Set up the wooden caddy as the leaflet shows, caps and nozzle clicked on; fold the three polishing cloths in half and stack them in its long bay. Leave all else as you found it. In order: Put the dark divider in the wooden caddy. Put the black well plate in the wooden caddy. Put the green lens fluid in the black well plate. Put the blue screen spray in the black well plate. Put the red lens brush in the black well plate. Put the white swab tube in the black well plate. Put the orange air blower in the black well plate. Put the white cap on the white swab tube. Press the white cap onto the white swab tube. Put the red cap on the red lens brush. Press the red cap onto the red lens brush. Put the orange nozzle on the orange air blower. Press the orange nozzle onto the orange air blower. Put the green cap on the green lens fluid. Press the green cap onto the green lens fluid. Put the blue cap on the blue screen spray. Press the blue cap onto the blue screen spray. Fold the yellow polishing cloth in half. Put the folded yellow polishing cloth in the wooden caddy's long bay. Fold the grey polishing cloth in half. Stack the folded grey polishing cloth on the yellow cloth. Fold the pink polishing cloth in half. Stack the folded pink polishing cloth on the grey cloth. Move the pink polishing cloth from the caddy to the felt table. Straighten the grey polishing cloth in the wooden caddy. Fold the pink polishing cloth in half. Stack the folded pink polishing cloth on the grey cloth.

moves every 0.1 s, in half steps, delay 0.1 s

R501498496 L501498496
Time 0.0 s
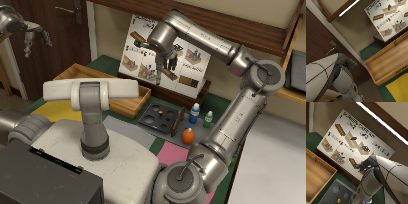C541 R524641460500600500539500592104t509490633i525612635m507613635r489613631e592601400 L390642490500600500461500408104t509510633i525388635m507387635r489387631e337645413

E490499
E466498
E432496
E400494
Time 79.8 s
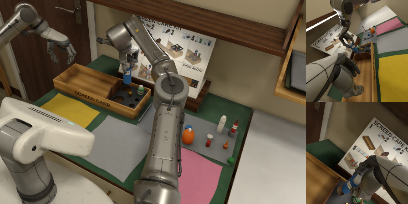C541 R486660490501600500539500592031t515526634i526573636m507573635r489546561e527618395 L415652487500600499401500487035t514475634i525424635m507424635r489457571e345641424

R502530495
R503514497
hold
hold
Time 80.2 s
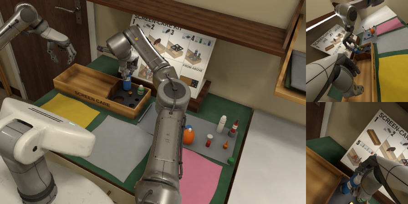C541 R486666490500600500539500592031t515526634i526573636m507573635r489546561e528621396 L415652487500600499401500487035t514475634i525424635m507424635r489457571e345641424

R500498496
hold
R501500497501500502500
hold
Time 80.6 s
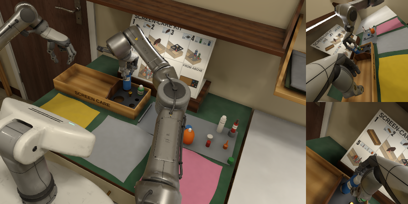C541 R486666490500600500539500592031t515526634i526573636m507573635r489546561e528622396 L415652487500600499401500487035t514475634i525424635m507424635r489457571e345641424

R503502497503500503500
R503506497503500503500
R503508497
R500508496501500502500
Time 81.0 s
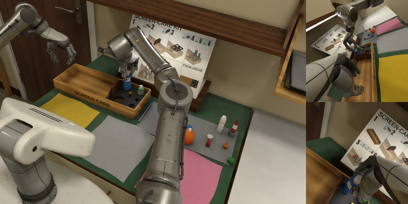C541 R486667490499600502539499592031t515526634i526573636m507573635r489546561e530623395 L415652487500600499401500487035t514475634i525424635m507424635r489457571e345641424

R500510496
R501510497
R501506497
hold
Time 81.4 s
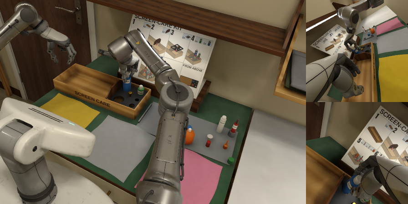C541 R486670491498600502539499592031t515526634i526573636m507573635r489546561e531624396 L415652487500600499401500487035t514475634i525424635m507424635r489457571e345641424

R500498496
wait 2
R501498497
hold
R501502497
R500506496i498489497m499495499
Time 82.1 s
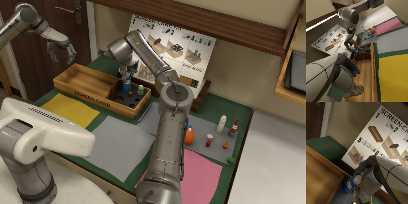C541 R486670490498600502539499592031t515526634i526573636m507573635r489546561e531624396 L415652487500600499401500487035t514475634i525424635m507424635r489457571e345641424

R500512496
R501514497
R501516497
R501516497
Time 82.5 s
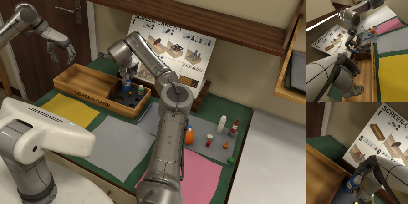C541 R486673490498600502539499592031t515526634i526573636m506573635r489546561e531626396 L415652487500600499401500487035t514475634i525424635m507424635r489457571e345641424

R501518497
R503516497
R503512497
R503506497
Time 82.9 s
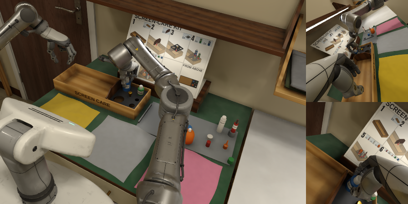C541 R486677490498600502539499592031t515526634i526573636m506573635r489546561e532628396 L415652487500600499401500487035t514475634i525424635m507424635r489457571e345641424

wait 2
R501500497
hold
Rt503513497i499491498m500496499
Rt501504499i500497499m500499499
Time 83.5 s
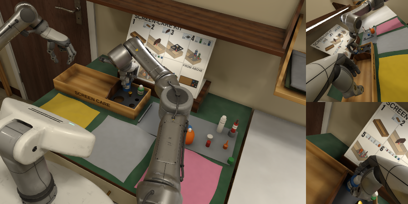C541 R486678490498600502539499592031t515526634i526573636m506573635r489546561e531628396 L415652487500600499401500487035t514475634i525424635m507424635r489457571e346641424

Rt500499500i500501500m500501500
hold
Rt500499500i499501500m500501500
Ri500501500m500501500
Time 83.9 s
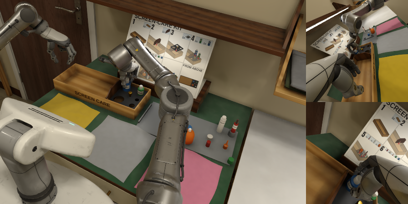C541 R486678490498600502539499592034t514524634i526575636m506574635r489546561e531628396 L415652487500600499401500487035t514475634i525424635m507424635r489457571e346641424

Rt500497500i500503500m500503500
Rt499494500i500508500m500507500r500499503
Rt499495500m500507500r500499506
Rt500498500i500504500r500499506
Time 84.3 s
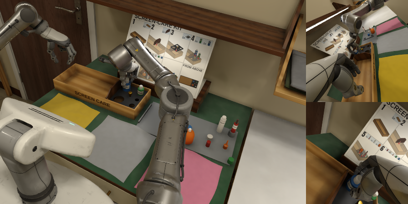C541 R486678490498600502539499592043t514520634i526580636m506579635r489545562e532628396 L415652487500600499401500487035t514475634i525424635m507424635r489457571e346641424

Rr500499506
Rr500499505
Rm501500500
hold
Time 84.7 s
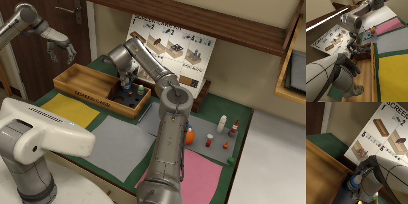C541 R486678490498600502539499592047t513520634i526582636m506582635r489544570e532628396 L415652487500600499401500487035t514475634i525424635m507424635r489457571e345641424

hold
R501484497
R501468497499500498500
R500452496
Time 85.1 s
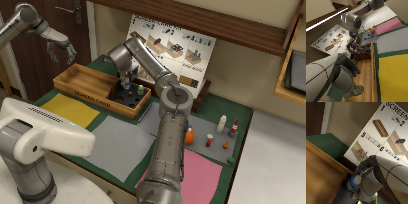C541 R486675491499600502539499592047t513520634i526582636m507582635r489544571e531626396 L415652487500600499401500487035t514475634i525424635m507424635r489457571e345641424

R500444496499500498500
R508444494499500498500
R517448490499502498500
R534464482497506499500
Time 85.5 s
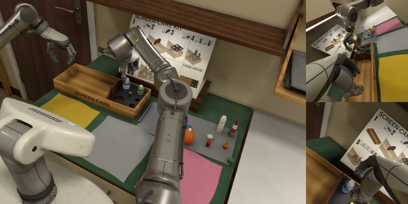C541 R488664490500600501539499592047t513520634i526582636m507582635r489544571e530620395 L415652487500600499401500487035t514475634i525424635m507424635r489457571e345641424

R546478475498510501500t500502500i500497499m500499500
R557490472500512500500t501505500i500494499m500495500
R561496470500512500500
R562498467500512500500t501504500i500496500m500495500
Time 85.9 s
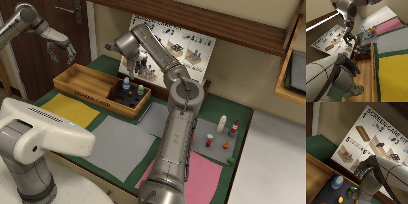C541 R497662485500600501546499589040t514522634i526578635m507579635r489544571e537618393 L415652487500600499401500487035t514475634i525424635m507424635r489457571e346641424

R562498467500512500500t500503500i499499501m500499500
R565498468497512499500t500499500i500501500m500499500
R565500468497512499500t500501500i500499500m500499500
R563498469500512500500t500508498i500496499m499495499r500500499e546508481
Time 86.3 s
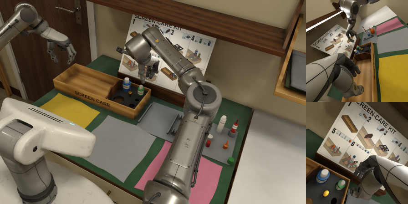C541 R512662478500600500554500584036t514525634i526577635m507576635r489544571e552617387 L415652487500600499401500487035t514475634i525424635m507424635r489457571e345641424

R563498469500512500500t500502500i500499500m500499500r500500501
R564498466500512500500t500499500
R564498466498514501500m500502501
R563496469498512501500
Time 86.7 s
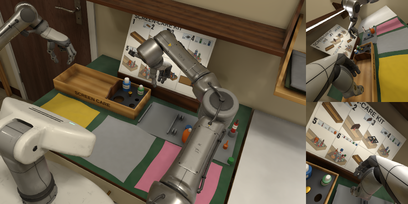C541 R525662472500600501562499579033t515526634i526575635m507575635r489544572e562617381 L415652487500600499401500487035t514475634i525424635m507424635r489457571e345641424

R563498469500512500500
R563500469499512498500
R563500469499512498500
R563498469500512500500
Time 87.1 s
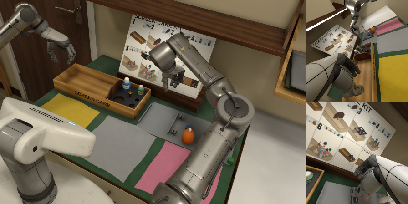C541 R536662467500600501567499574033t515526634i526575635m507575635r489544572e569617376 L415652487500600499401500487035t514475634i525424635m507424635r489457571e345641424

R562496467500512500500
R562496467498512501500
R563498469498512501500
R565500468500512500500
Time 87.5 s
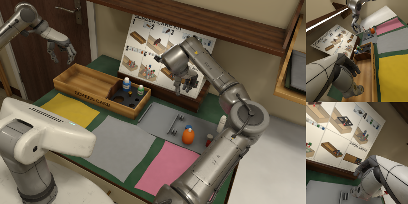C541 R551661460500600500574500567034t515526634i526575635m507575635r489544572e578616368 L415652487500600499401500487035t514475634i525424635m507424635r489457571e345641424

R563500469500512500500
R563498469500512500500
R563498469500512500500
R562498467500514500500
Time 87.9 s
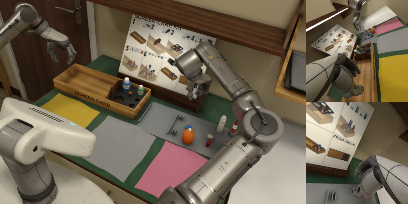C541 R563662454500600501579500561034t515526634i526575635m507575635r489544572e583616362 L415652487500600499401500487035t514475634i525424635m507424635r489457571e345641424

R562498467500514500500
R563498469500512500500
R565498468500512500500
R565498468500512500500
